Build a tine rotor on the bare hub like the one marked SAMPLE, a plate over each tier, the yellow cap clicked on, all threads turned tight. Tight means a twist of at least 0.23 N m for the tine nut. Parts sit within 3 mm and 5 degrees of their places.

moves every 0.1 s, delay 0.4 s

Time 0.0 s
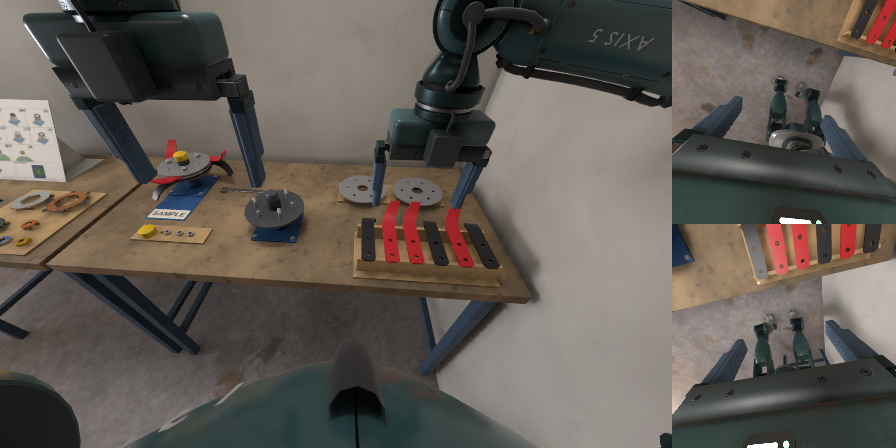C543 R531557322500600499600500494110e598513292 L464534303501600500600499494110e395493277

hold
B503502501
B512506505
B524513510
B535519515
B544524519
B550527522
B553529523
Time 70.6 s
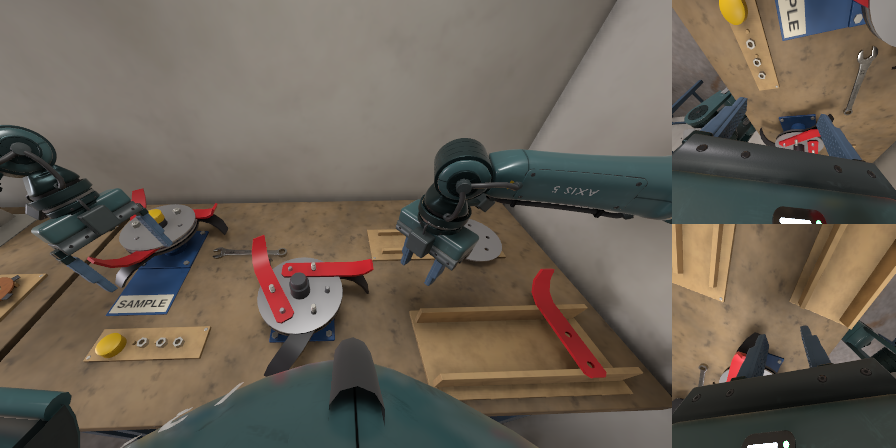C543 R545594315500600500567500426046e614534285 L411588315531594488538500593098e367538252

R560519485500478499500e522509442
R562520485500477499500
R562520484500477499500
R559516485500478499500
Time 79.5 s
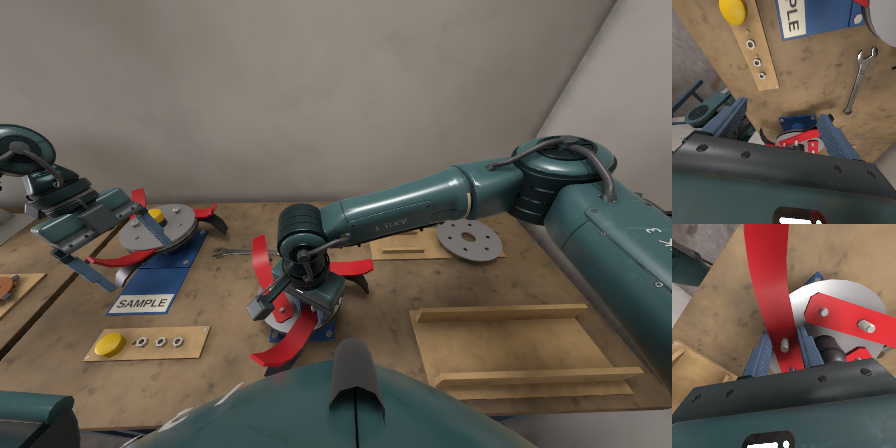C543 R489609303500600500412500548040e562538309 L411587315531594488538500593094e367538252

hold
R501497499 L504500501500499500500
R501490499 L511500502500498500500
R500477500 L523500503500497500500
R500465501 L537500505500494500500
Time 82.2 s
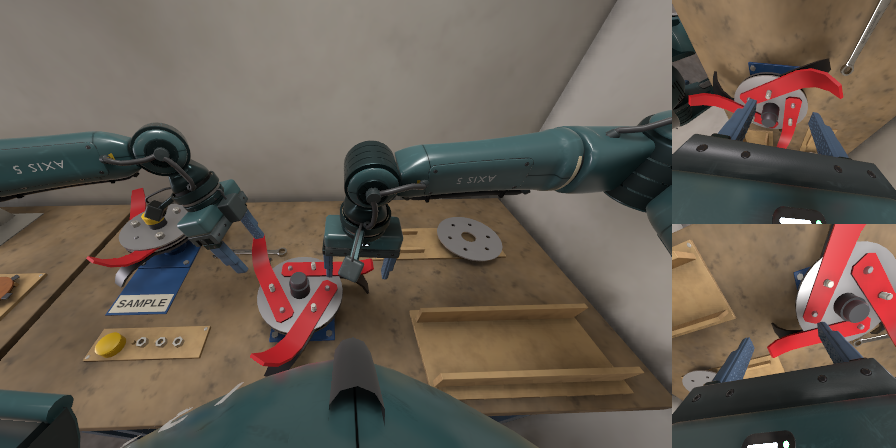C543 R516593317499600508400500490098e593530300 L466588323533594497508500600074e386527289

R554520528505463503500 L561500509500490499500e553492526
R552522527504464504500 L560501509501490499500e556495522
R551523526503465503500 L557503509501490500500e555497517
R551522525503466503500 L556512509501490499500e557504514
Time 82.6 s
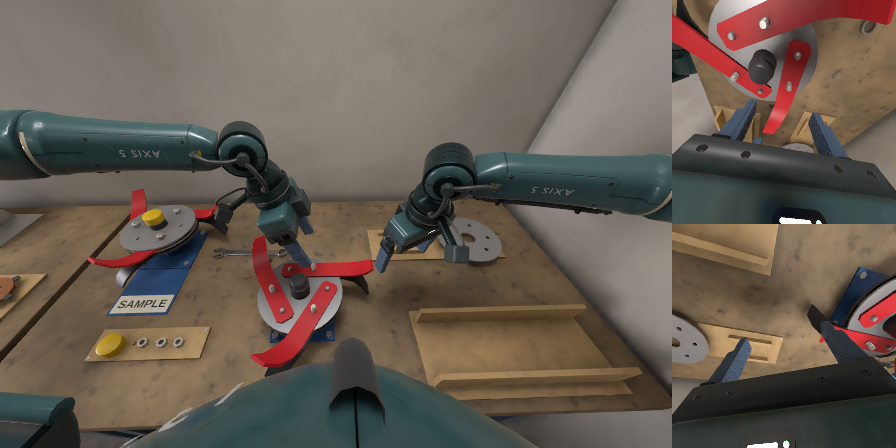C543 R540598330491599512420500440098e613536286 L492587327533594502493500600074e407523305

R551522525502465504500 L557524509500490499500e557510510
R551521524501465504500 L556535509500491499500e560520507
R550518524501466504500 L555542509501491500500
R545514521501470504500 L549542508501492500500
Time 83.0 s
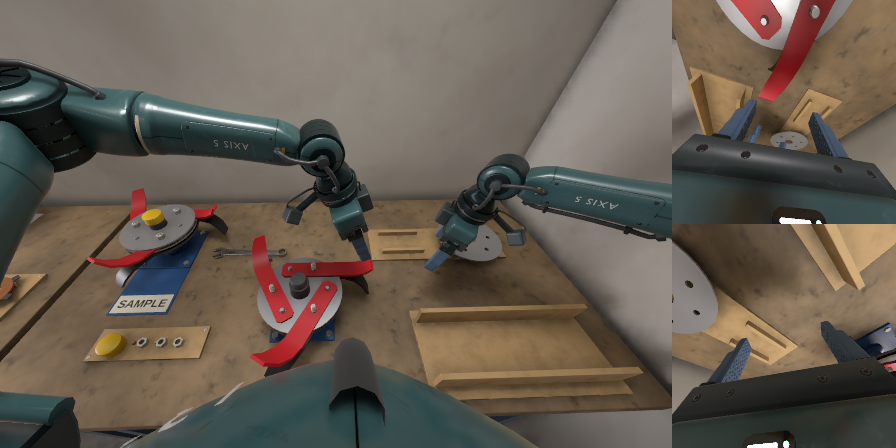C543 R562608341479597508461499408098e620542278 L517589331533594507478500598074e431522313

R540511518500473503500 L542538507501493499500
R535509515500477502500 L535533507501494499500
R527506512500482502500 L526527506501495500500
R519504509500487501500 L519520504501496500500
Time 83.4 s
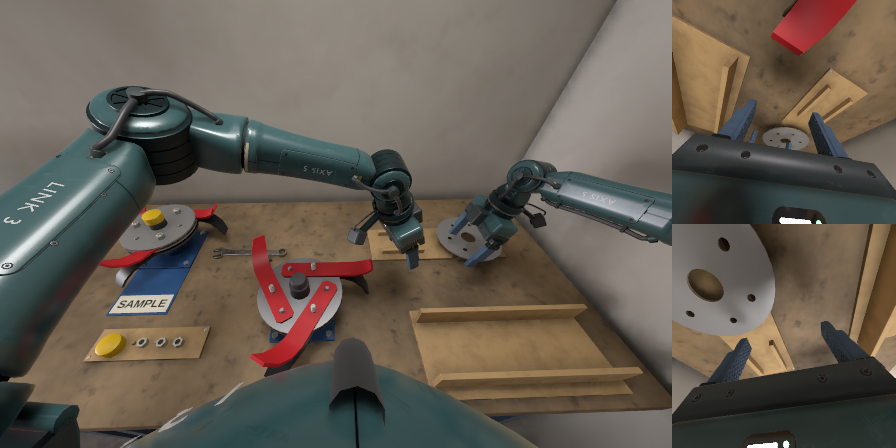C543 R584616351470595496510499400098e615548283 L542604335531594511465500594074e458532314

R510502505500493500500 L509510503
hold
L499501501
hold
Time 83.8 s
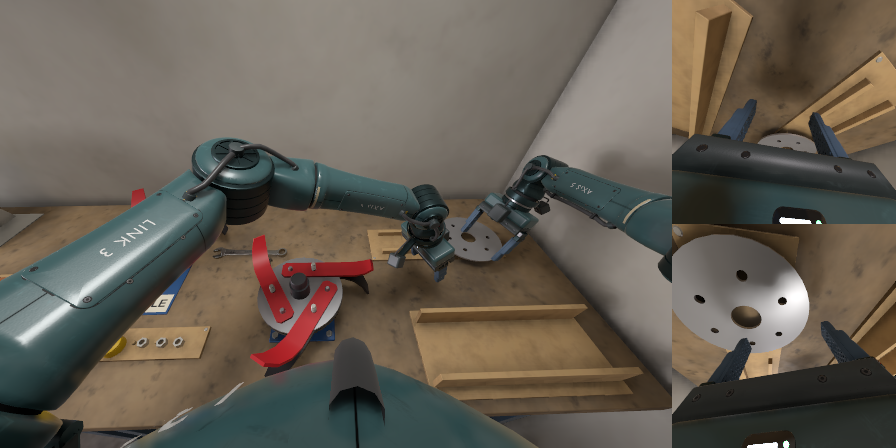C543 R598619357468594486540500408098e604552293 L556617337531594514457500590074e472542310

hold
L500500500
B500499501
B501495503
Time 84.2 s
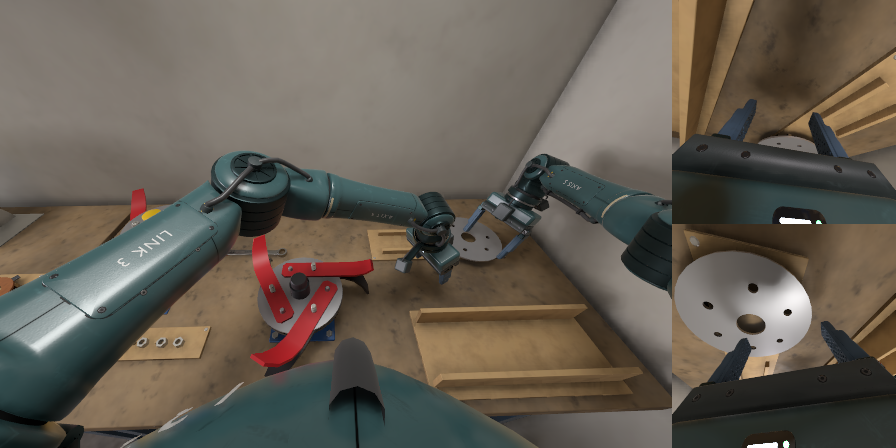C543 R600619358469594485543500410098e602552294 L558619338531594515456500590074e473543310

B503489506
R501501500 B504482510
B505477513
B506473516
B507470518
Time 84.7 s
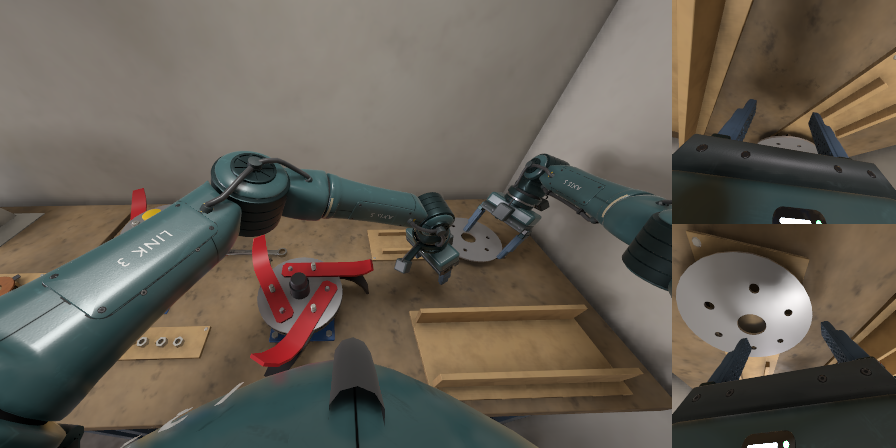C543 R600619358469594485543500410098e603552295 L558619338531594515456500590074e474543310

B508467519
B508465520
B508465520
B508466520
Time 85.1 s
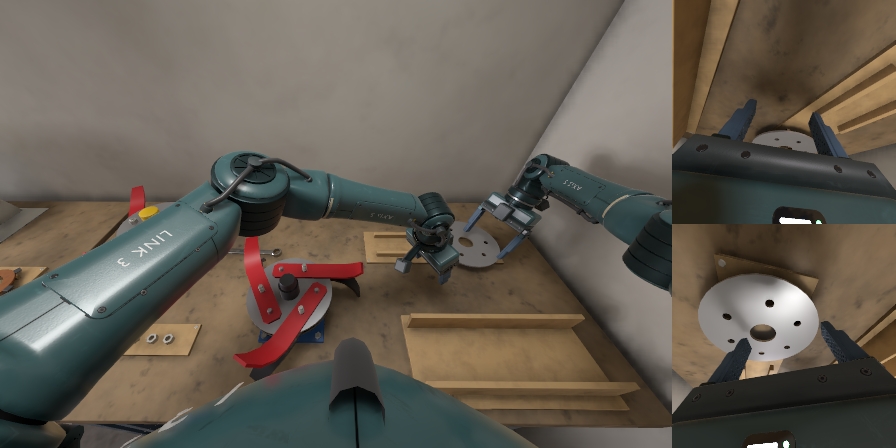C543 R600619358469594485543500410098e603552295 L558619338531594515456500590074e474543310

B508467519
B507470517
B505474515
B504479513
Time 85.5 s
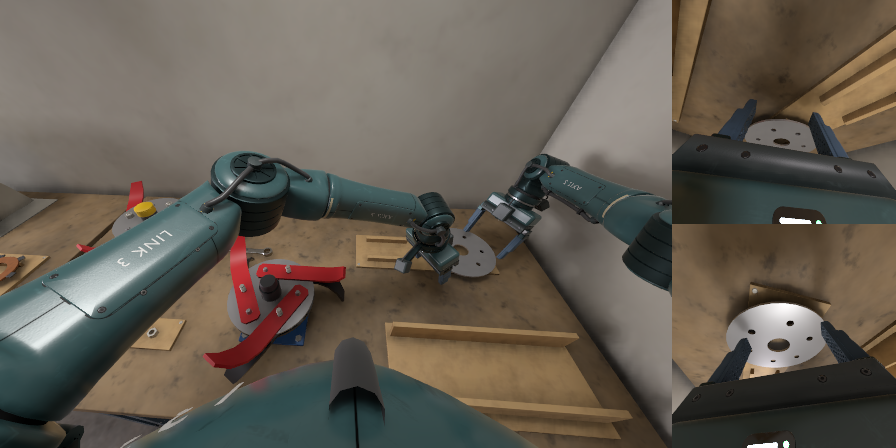C543 R600620358469594485543500410098e603552295 L558619338531594515456500590074e474543310

B504485510
B503491506
B501496502
hold
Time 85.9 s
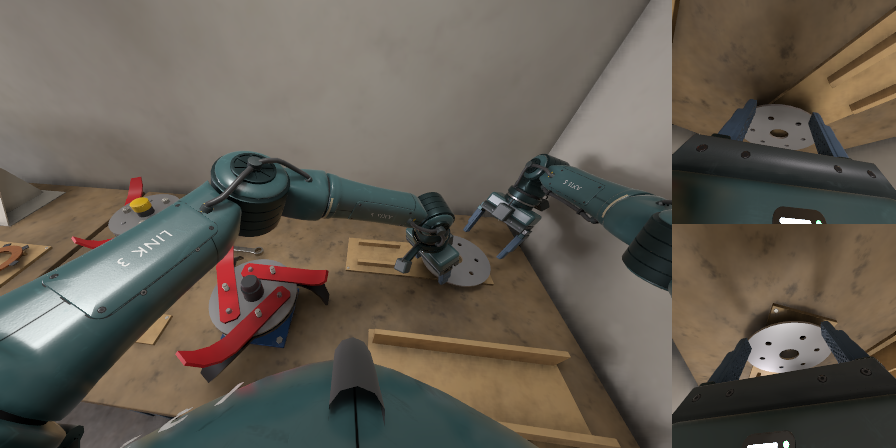C543 R600620358469594485543500410098e603552295 L557619338531594515456500590074e473543310

hold
hold
hold
hold
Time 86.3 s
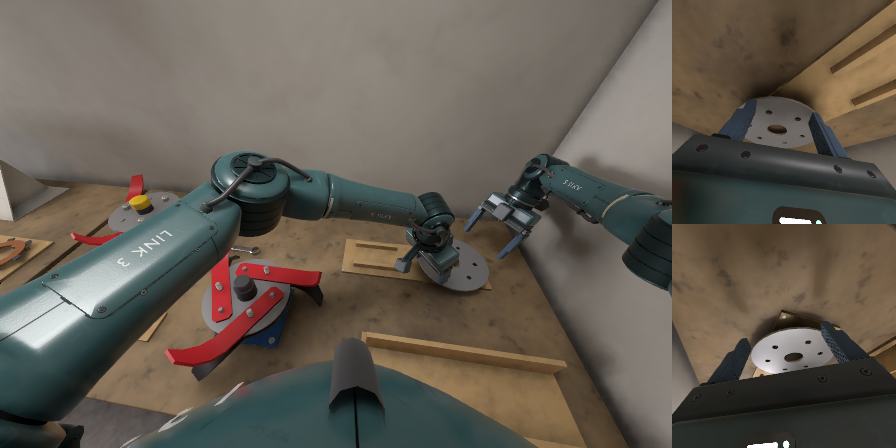C543 R600620358469594485543500410098e602552294 L558619338531594515456500590074e473543310

R496503498 L496503499
R491506495 L492507499
R493511496 L494512499
R498515499 L498515500
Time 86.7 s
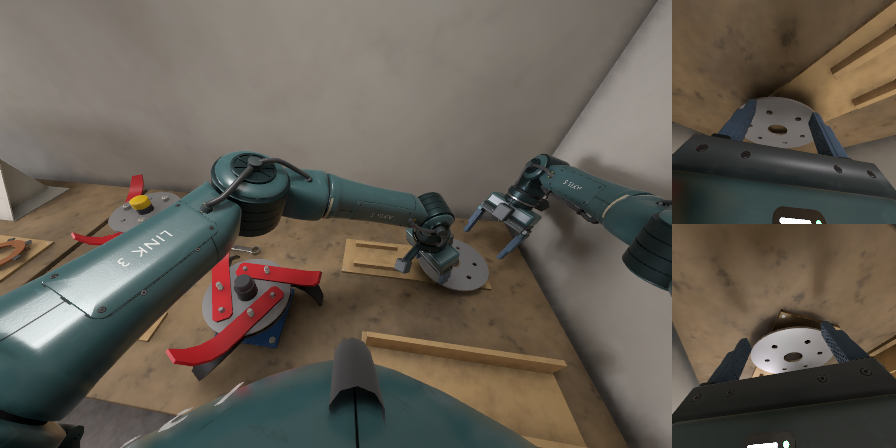C543 R600620358469594485543500410098e602552294 L558619338531594515456500590074e473543310

R500516500 L500516500
R500514499 L500514500
R497508499 L502508501
R495502498 L505502503
